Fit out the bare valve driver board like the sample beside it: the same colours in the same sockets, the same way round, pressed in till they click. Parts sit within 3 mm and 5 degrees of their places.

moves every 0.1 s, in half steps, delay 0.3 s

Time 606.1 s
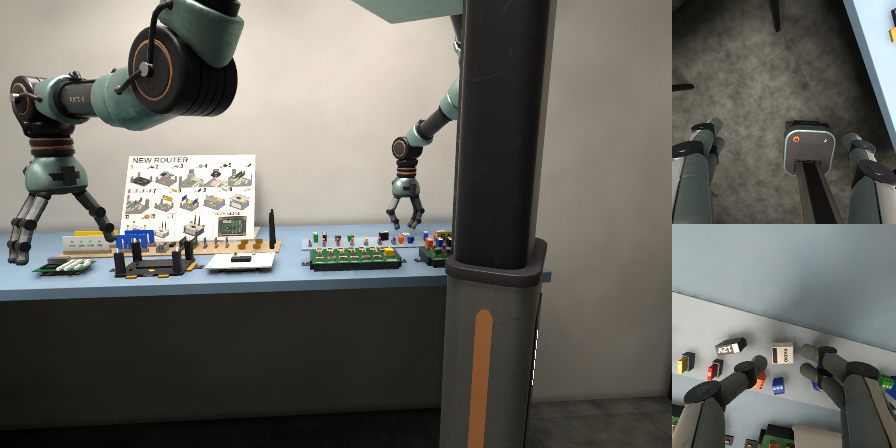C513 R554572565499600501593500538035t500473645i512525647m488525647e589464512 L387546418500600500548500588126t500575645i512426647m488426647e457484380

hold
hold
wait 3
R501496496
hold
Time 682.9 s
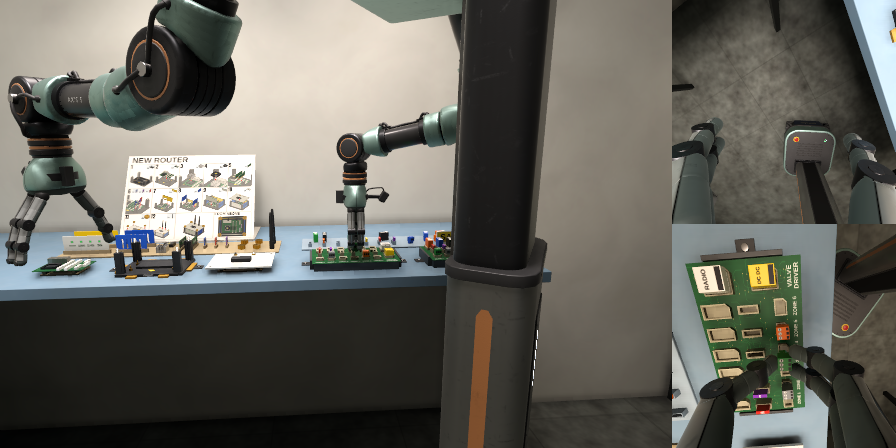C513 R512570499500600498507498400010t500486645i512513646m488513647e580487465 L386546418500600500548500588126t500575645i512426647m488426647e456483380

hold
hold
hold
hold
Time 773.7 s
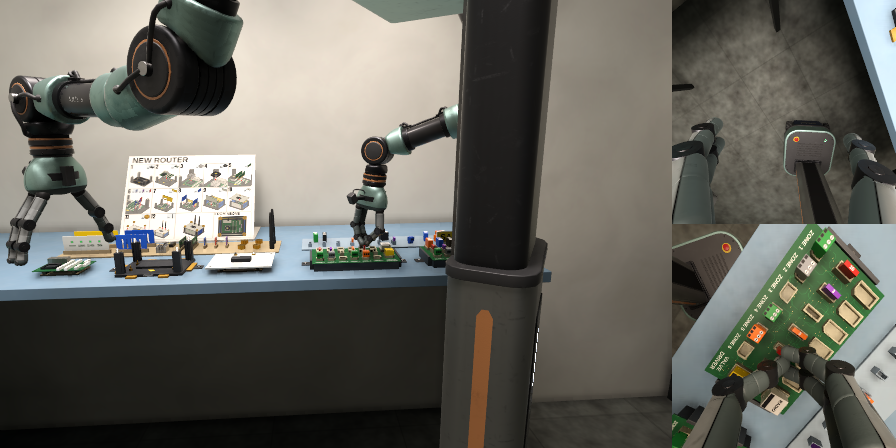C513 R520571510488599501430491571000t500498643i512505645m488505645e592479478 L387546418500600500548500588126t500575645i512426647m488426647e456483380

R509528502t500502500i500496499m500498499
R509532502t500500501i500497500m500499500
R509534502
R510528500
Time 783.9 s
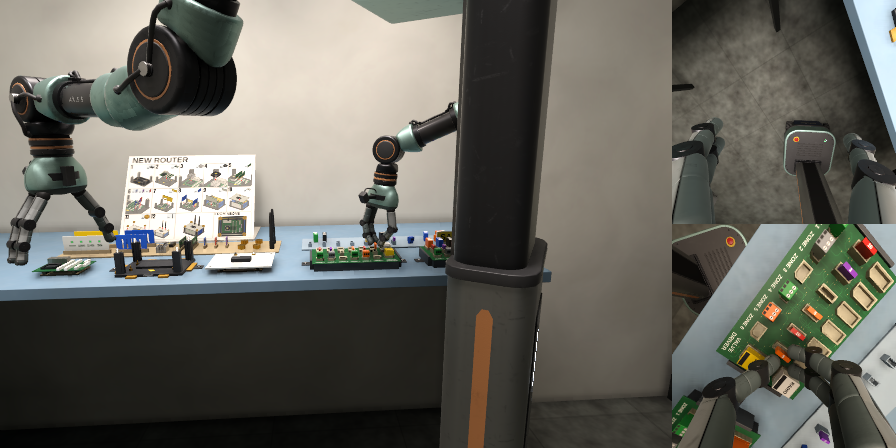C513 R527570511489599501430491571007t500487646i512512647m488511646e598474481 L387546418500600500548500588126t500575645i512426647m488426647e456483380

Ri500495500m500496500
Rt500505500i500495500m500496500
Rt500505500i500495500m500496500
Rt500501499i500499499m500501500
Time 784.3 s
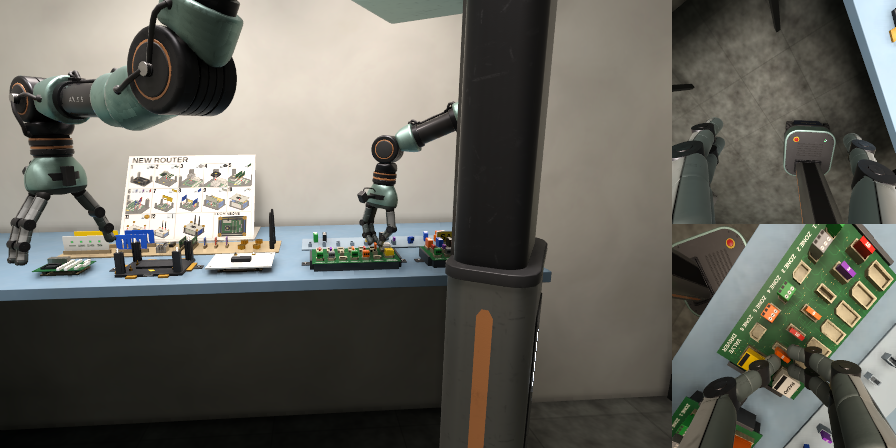C513 R527570511489599501430492571002t500490646i512509647m488510646e598474482 L387546418500600500548500588126t500575645i512426647m488426647e456483380

Rt500504498i500496498m500498499
Rt500508496i500493497m500496498
Rt500510495i500491496m500493497
Rt500507497i500493497m500495498
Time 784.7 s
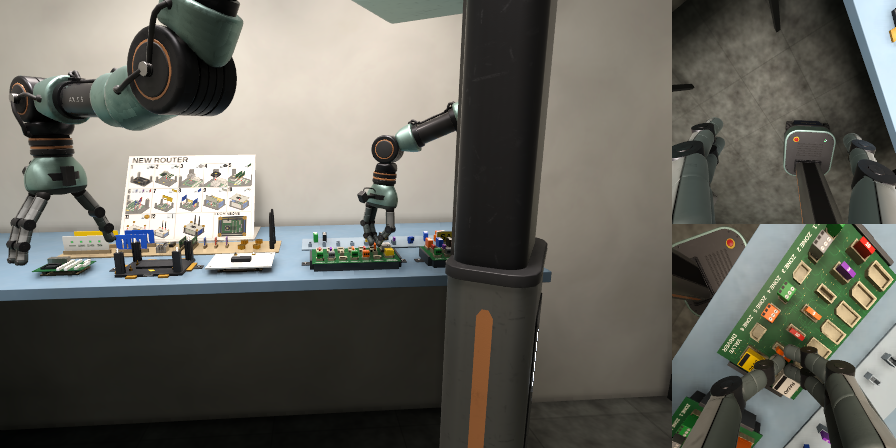C513 R527570511489599501430492571000t500492645i512508647m488507646e598474482 L387546418500600500548500588126t500575645i512426647m488426647e456483380

R501498498t500502499i500497499m500498500
R501496498t500502499i500497499
Rt500503499m500497499
Rt500502499i500498499m500498499
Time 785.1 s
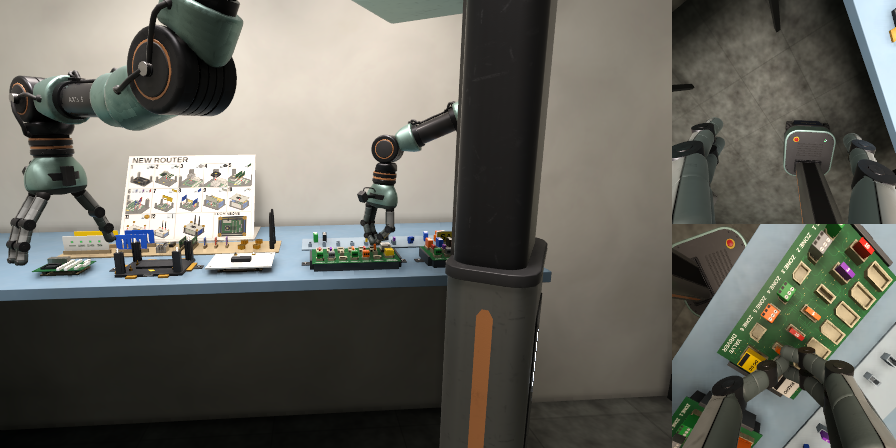C513 R527570511489599501430492571000t500497644i512504645m488505645e598474482 L387546418500600500548500588126t500575645i512426647m488426647e456483380

R503502500t500501500m500499500
R503504500m500499500
R504508498i500499500
R504510498t500502499i500498500m500498499
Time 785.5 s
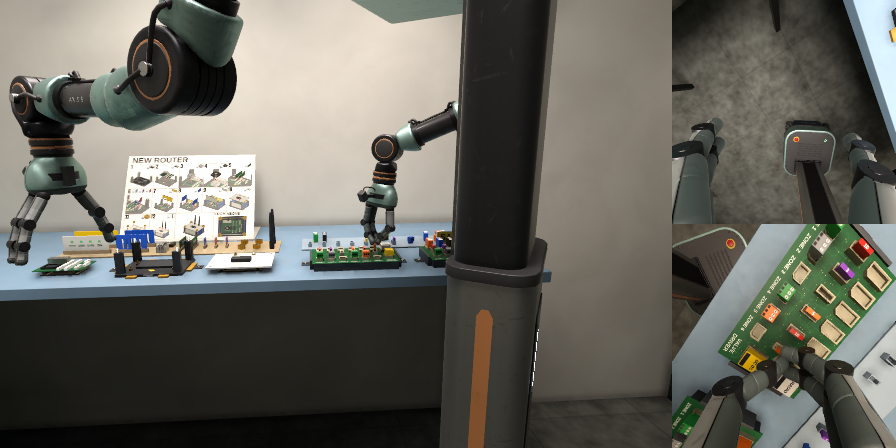C513 R527569511489599501430492571000t500496644i512504645m488505646e598474482 L387546418500600500548500588126t500575645i512426647m488426647e456483380

R506512499t500503498i500497499m500497498
R507512498t500504498i500496499m500496498
Rt500505498m500496498
Rt500506497i500494498m500495498
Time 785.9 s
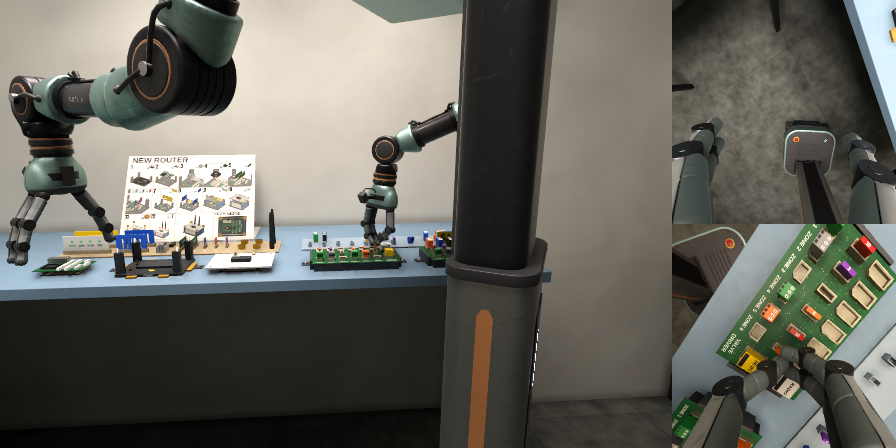C513 R527570511489599501430491571000t500497644i512504645m488505646e598474482 L387546418500600500548500588126t500575645i512426647m488426647e456483380

hold
Rt500506497
hold
hold
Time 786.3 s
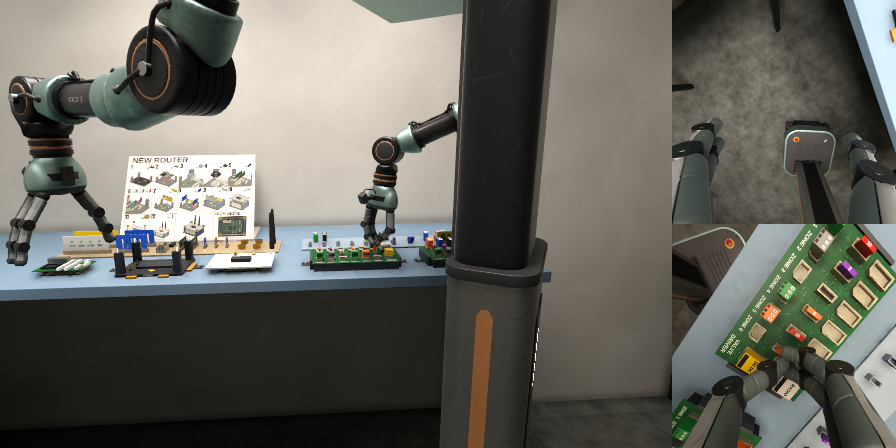C513 R527571511488599501430491571000t500497643i512505645m488504645e598474481 L387546418500600500548500588126t500575645i512426647m488426647e456483380

R508510499
R508512499
R511516498
R511520498t500504498i500495498m500497498
R511524498t500501500i500498500m500499500
R511524498
R511526498
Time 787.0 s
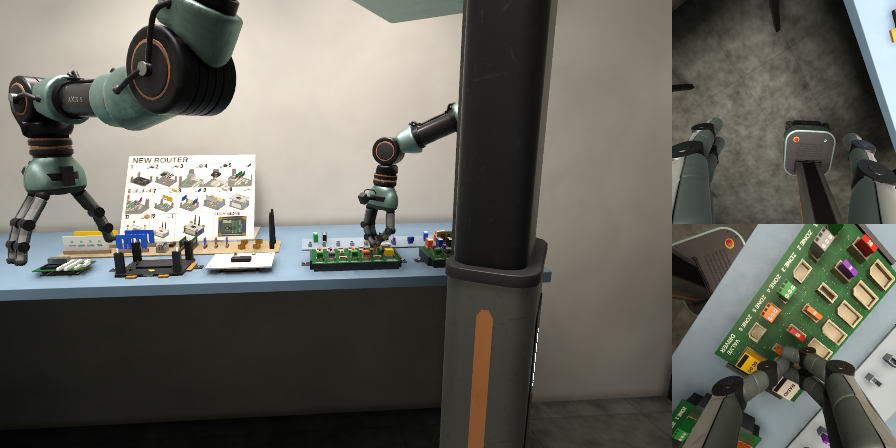C513 R527571511488599501430491571000t500498643i512505645m488504645e597474481 L387546418500600500548500588126t500575645i512426647m488426647e456483380

R511528498
R511532498
R509526502
hold
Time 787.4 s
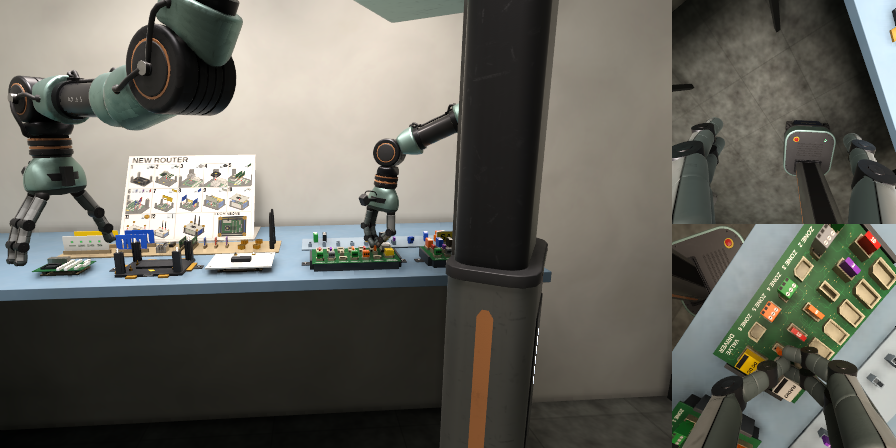C513 R528572511488599501430491571000t500498643i512506645m488506646e597475481 L387546418500600500548500588126t500575645i512426647m488426647e456483380

R509524502t500503500i500493499m500497499
hold
Rt500504499i500492498m500496498
hold
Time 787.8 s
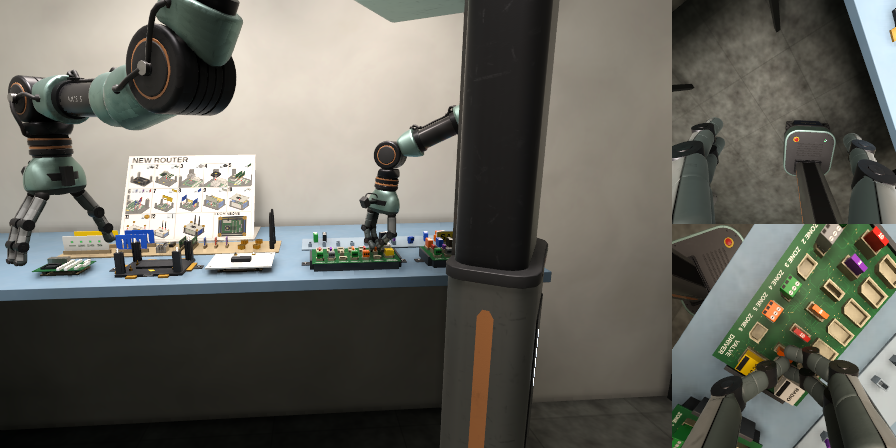C513 R528573510488599501430490571000t500498642i512508645m488504645e597475481 L387546417500600500548500588126t500575645i512426647m488426647e456483380

Rt500506498i500490497m500495497
R509522502
R507516500
R504508501
R503500500
R501492498
R501490498
R501486498t500505498i500493498m500497499
R501476498t500501499i500499499m500499499
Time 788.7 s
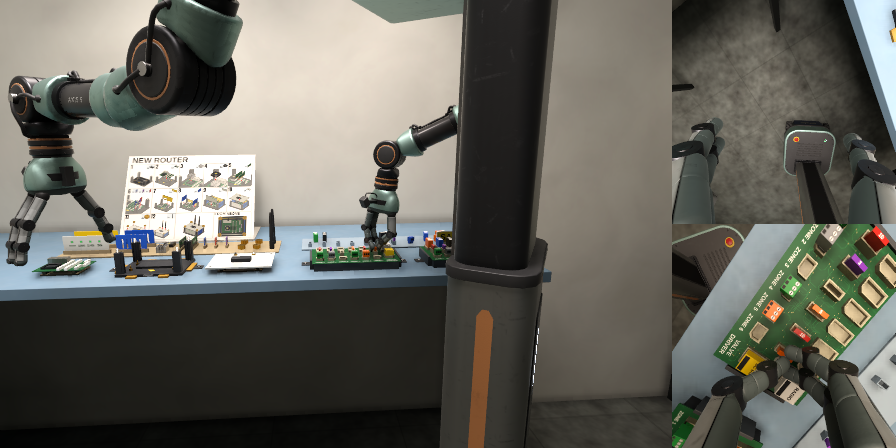C513 R528573510489599501430491571000t500497643i512508646m488504645e597475481 L387546418500600500548500588126t500575645i512426647m488426647e456484380

R503468500t500498500i500504501m500501500
R506472512t500492501i500508501m500505500
R514482531t500490502m500506501
R527492563500498500500t500490502m500506501
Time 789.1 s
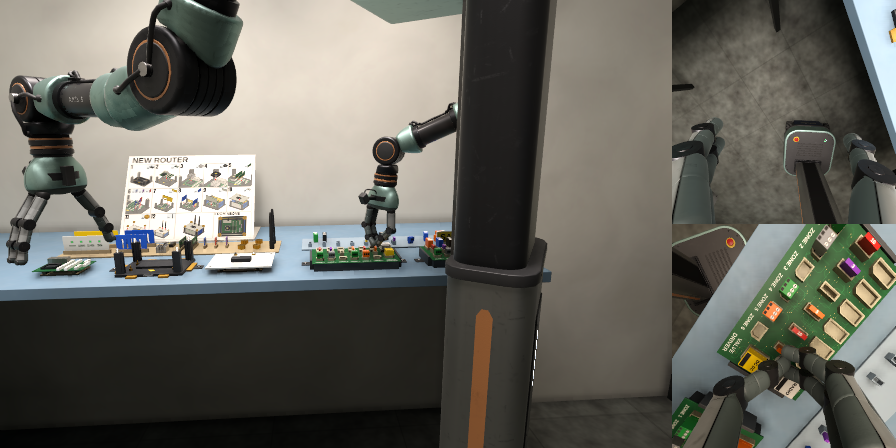C513 R528569511489599501430492571000t500498643i512505646m488505645e599473483 L387546418500600500548500588126t500575645i512426647m488426647e456484380

R541498594m500505501
R550500616500498503500
R552500623500498503500
R550512616t500499500
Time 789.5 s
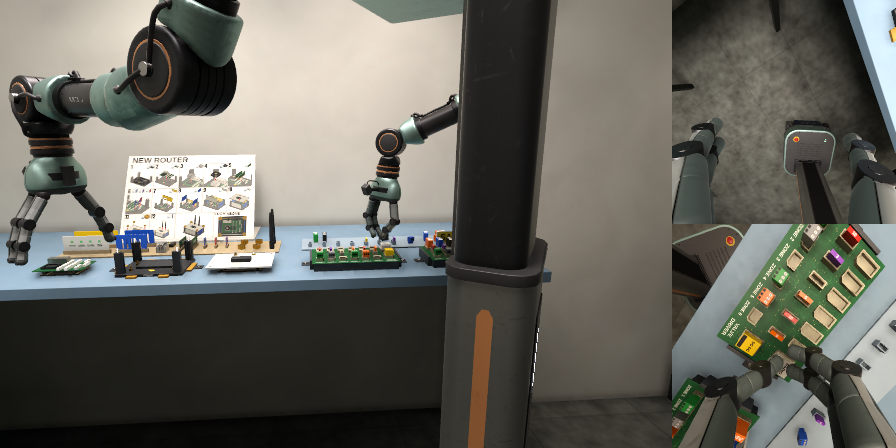C513 R532566520489599501430492571007t500488645i512513647m488511646e601465496 L387546418500600500548500588126t500575645i512426647m488426647e456483380

R543524603502498501500
R531528569
R516522535
R507512510
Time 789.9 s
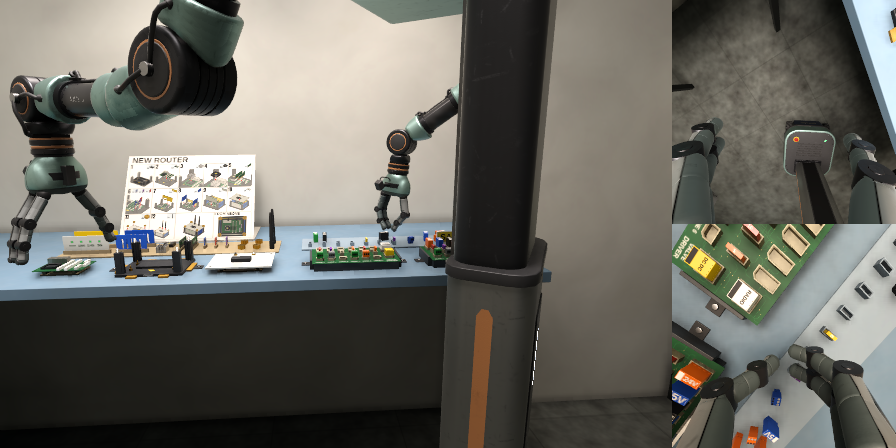C513 R542568545488599500429491570010t500486645i512513647m488513646e597459508 L387546418500600500548500588126t500575645i512426647m488426647e456484380

hold
hold
hold
hold
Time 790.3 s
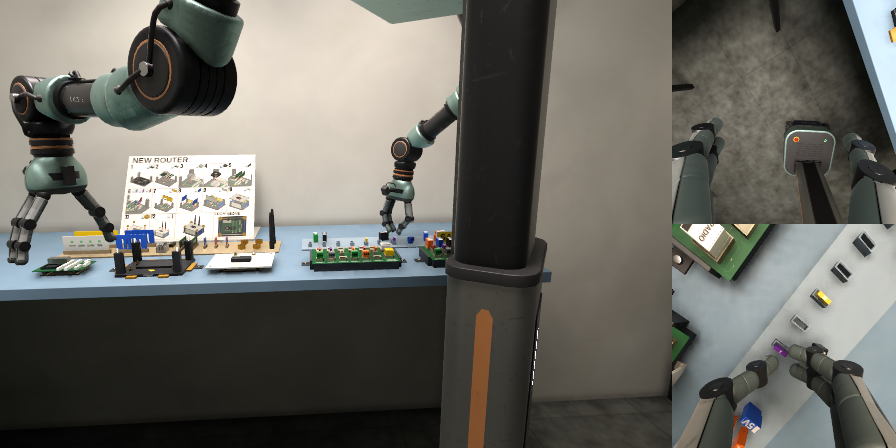C513 R545572552488599500429491569010t500486645i512513647m488513646e595462508 L387546418500600500548500588126t500575645i512426647m488426647e456484380

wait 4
R501500498
R502504497
R502510497
R501516498
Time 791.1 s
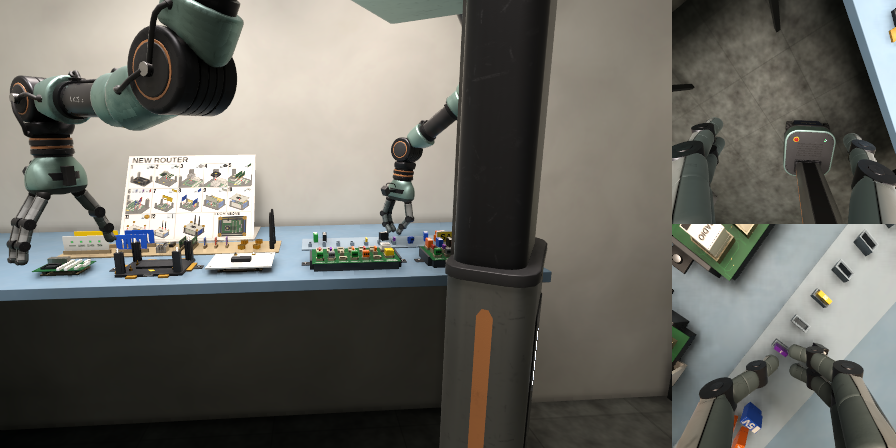C513 R545572552488599501429491569010t500486645i512513647m488513646e595463508 L387546418500600500548500588126t500575645i512426647m488426647e456483380

R501516498
R502514497t500503500i500496500m500496500
R500510497t500504500i500495500
R501506498i500495500m500496500
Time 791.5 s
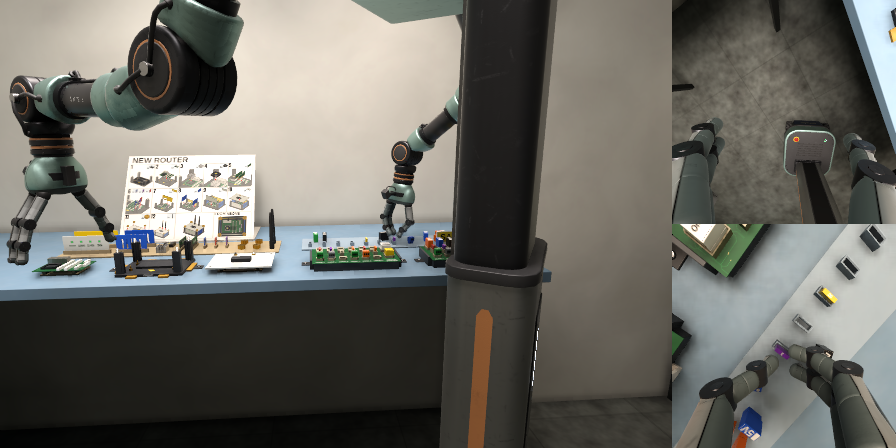C513 R545575552488599501429491569010t500486645i512513647m488513646e593466506 L387546418500600500548500588126t500575645i512426647m488426647e456483380

Rt500504500i500495500m500495500
Rt500504500i500495500
Ri500500499m500495500
Rt500500501i500498499m500499500
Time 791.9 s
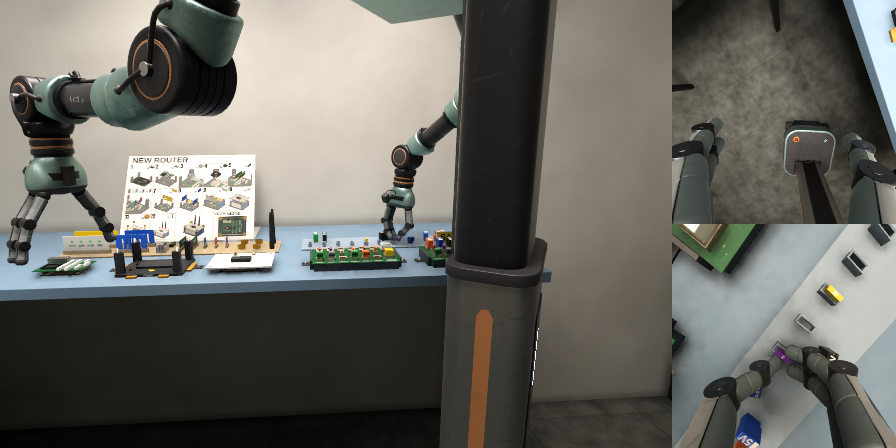C513 R545577552488599501429491569002t500490645i512509647m488509646e592467506 L387546418500600500548500588126t500575645i512426647m488426647e456483380

R501498498t500503499i500494498m500498499
Rt500506497i500491497m500496498
Rt500510495i500489496m500494497
R502494497
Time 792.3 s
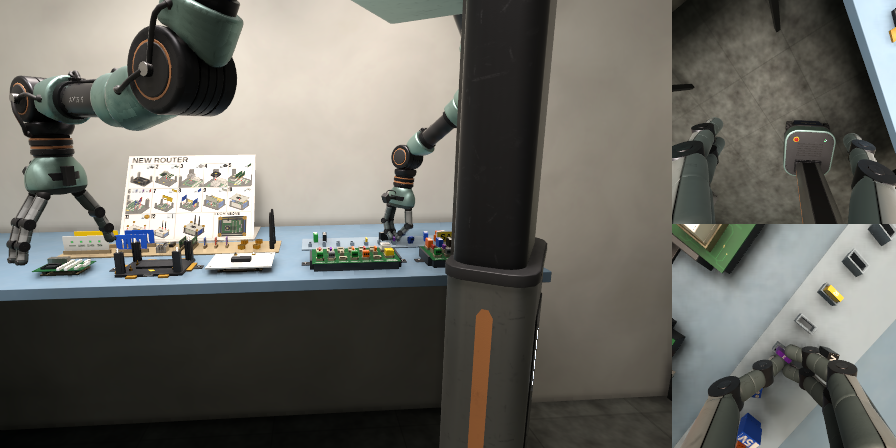C513 R545577552488599501429491569000t500491646i512509647m488506646e592467506 L387546418500600500548500588126t500575645i512426647m488426647e456484380

R502486497t500505498i500491496m500497499
R501474498t500503499m500499500
R501460498500498500500t500502499i500493497
R500446497501490498500t500502499m500499500
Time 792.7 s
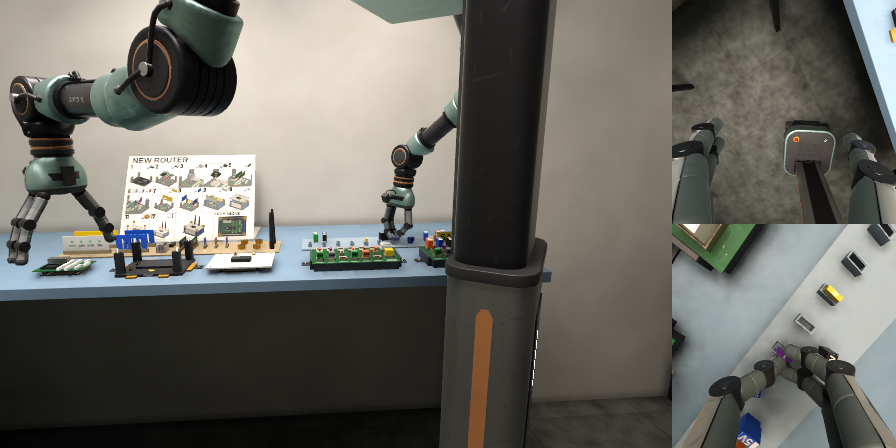C513 R545576552488599501429491570000t500494644i512507647m488503645e592466506 L387546418500600500548500588126t500575645i512426647m488426647e456484380

R496438495503478500500i500494498m500499500
R490456487504456498500
R485480481507434498500
R476494469506420495500
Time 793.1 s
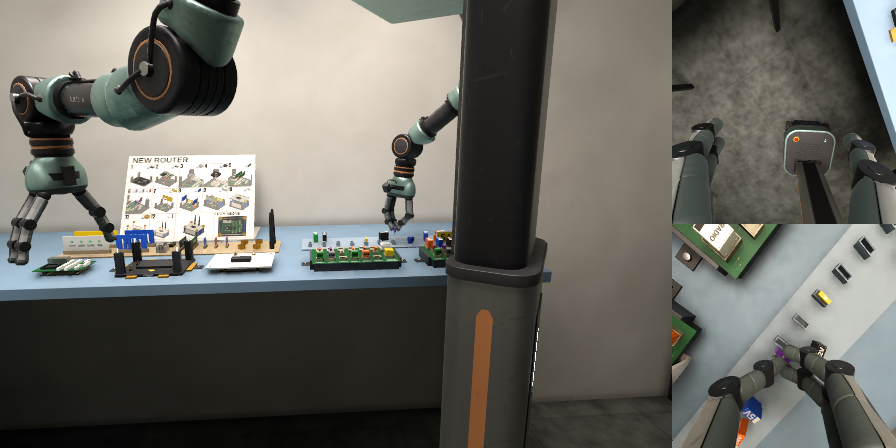C513 R545566552488599501424490564000t500493645i512507647m488503645e597456511 L387546418500600500548500588126t500575645i512426647m488426647e456483380

R466498462508418493500
R458498453506416492500t500504498i500493497
R455498450504416491500t500505498m500498499
R452498448502416491500t500504498m500499499
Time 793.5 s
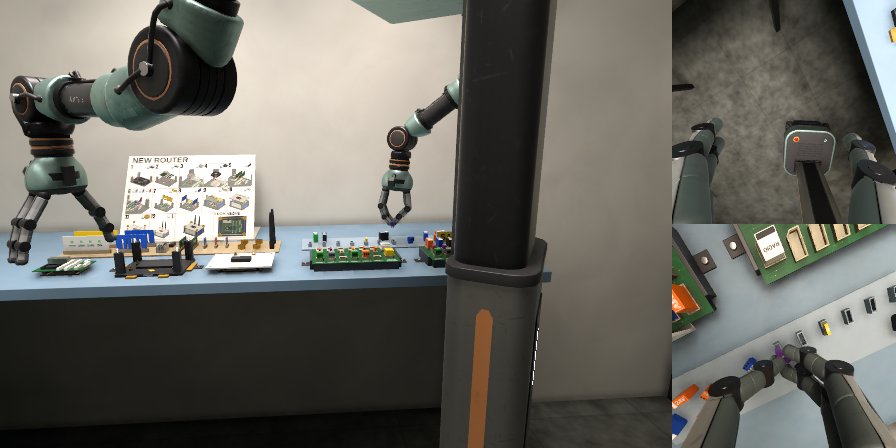C513 R540564547492600500402492516000t500493645i512507647m488503646e597457511 L387546418500600500548500588126t500575645i512426647m488426647e456483380

R448498446502416491500t500504499
R450498444500414490500
R451498445499416492500t500505498
R450498444496414492500t500504499
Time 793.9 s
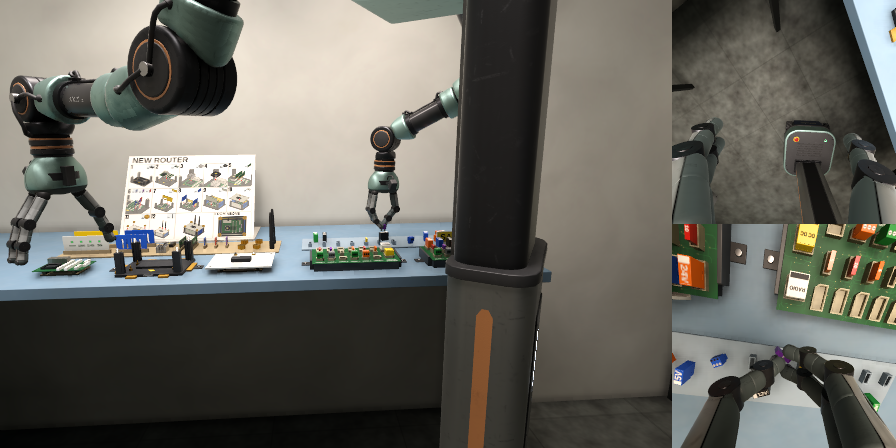C513 R530564536498600499410498457000t500493645i512507647m488503645e593468503 L387546418500600500548500588126t500575645i512426647m488426647e456483380

R451498445496416492500t500505498i500492497
R453498446494416491500i500491496m500498499
R451498445493414492500i500492497
R452498448490416493500i500491496
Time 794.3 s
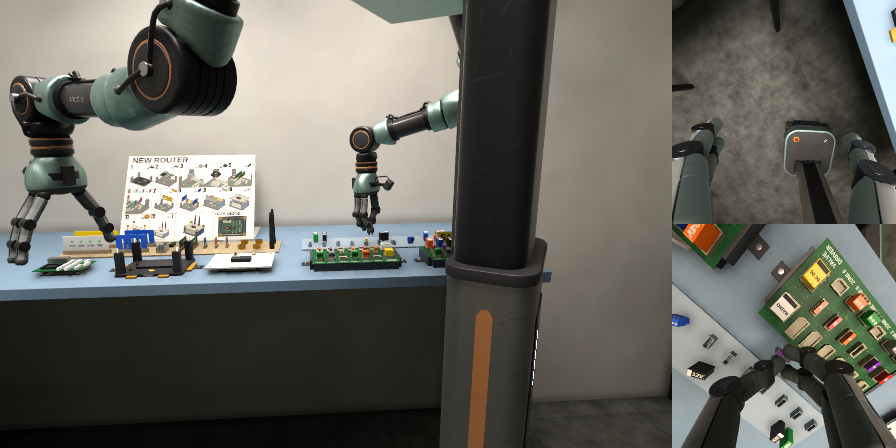C513 R520564525505600498450501413000t500493645i512507647m488503645e584480492 L387546418500600500548500588126t500575645i512426647m488426647e456484380

R452498448490416493500t500504498i500492497
R455498450488416493500t500503499i500493497m500499500
R463500457486416495500t500504498i500492496
R471508468487418498500t500505497i500491496m500498499
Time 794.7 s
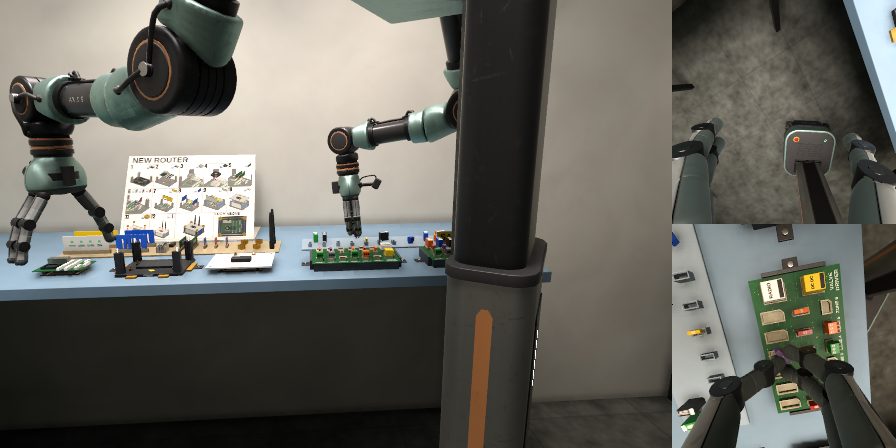C513 R510564514512599497509496400000t500493645i512507647m488503645e572489479 L387546418500600500548500588126t500575645i512426647m488426647e456484380

R481516478488424499500t500507497m500497499
R491520488491442498500i500490495m500496498
R498520493494464501500i500491496m500497499
R500512497497484500500t500503499i500493497m500500499
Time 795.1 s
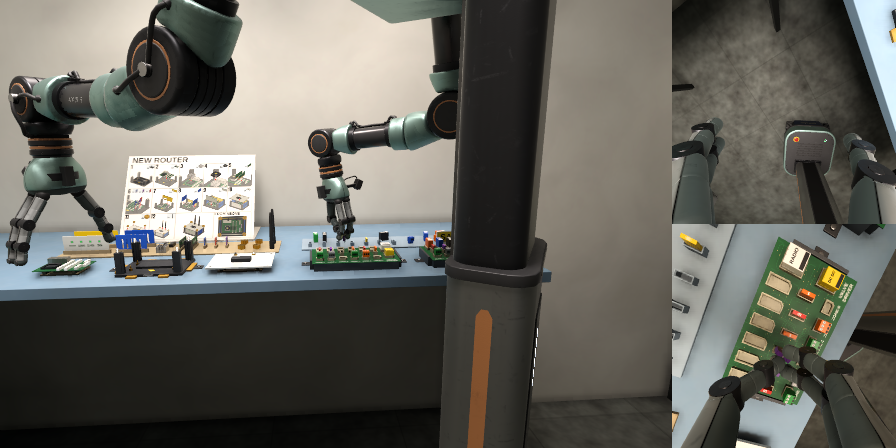C513 R503566507517599497562487422000t500493645i512506647m488503645e562492472 L386546418500600500548500588126t500575645i512426647m488426647e456484380

Rt500502499i500494497m500501500
hold
Rt500503499
hold
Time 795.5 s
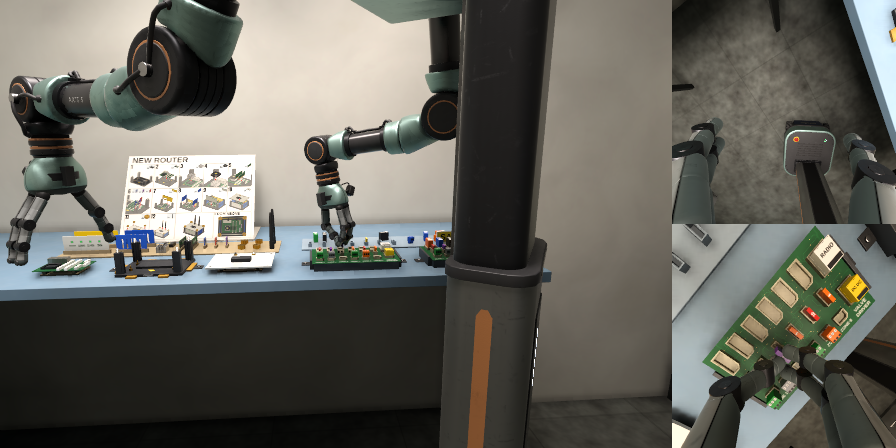C513 R503569507518598497574485434000t500493645i512506647m488503645e560493471 L387546418500600500548500588126t500575645i512426647m488426647e456484380

hold
R503500500499496504500
R503502500497492508500
R504502498497492508500
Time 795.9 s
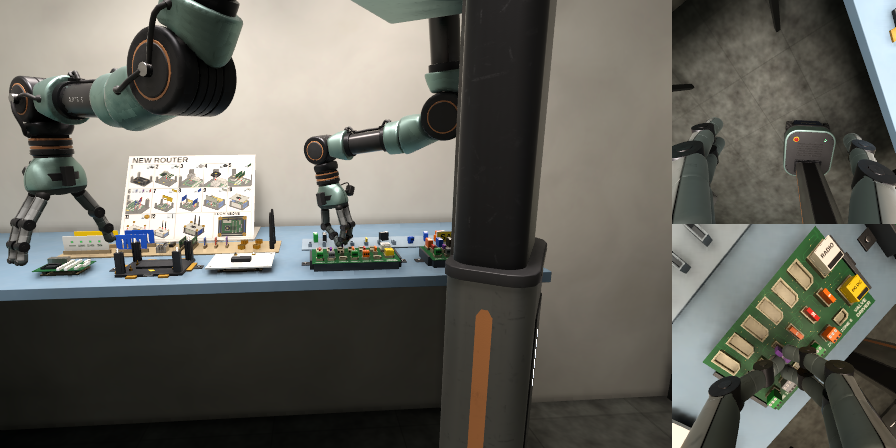C513 R503569507518598497573485434000t500492645i512506647m488503645e560493471 L387546418500600500548500588126t500575645i512426647m488426647e456484380

R501502498498494506500
R501504498499496504500
R501506498
R501504498
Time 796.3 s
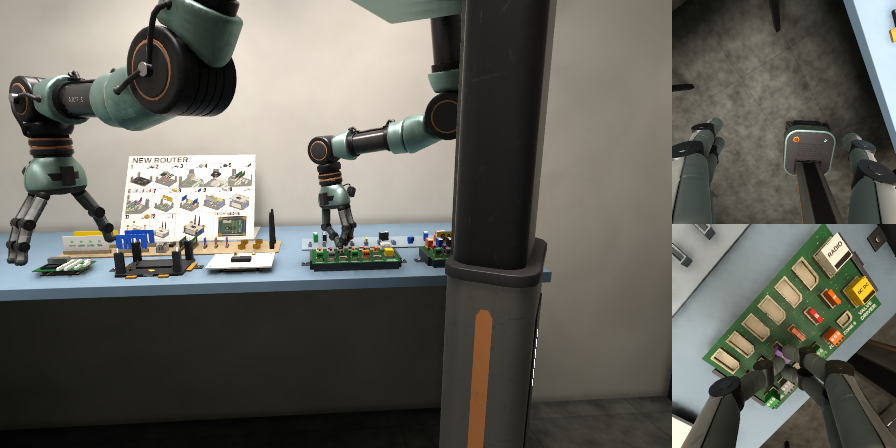C513 R503569507513599496577487438000t500492645i512506647m488503645e563492471 L387546418500600500548500588126t500575645i512426647m488426647e456484380

R501502498
R501502498
R503502500
R503502500
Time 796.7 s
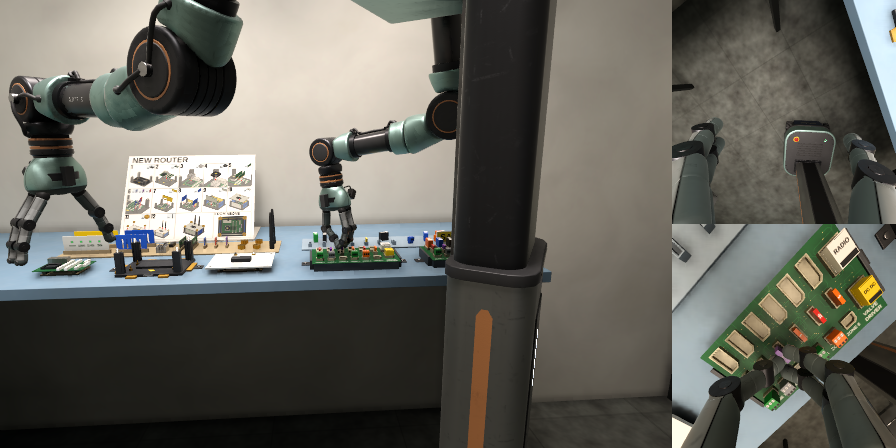C513 R503571507512599496578488439000t500492645i512506647m488503645e563492471 L387546418500600500548500588126t500575645i512426647m488426647e456484380

hold
Rm500499500
Rt500505498i500493497m500498499
Ri500492497m500497499
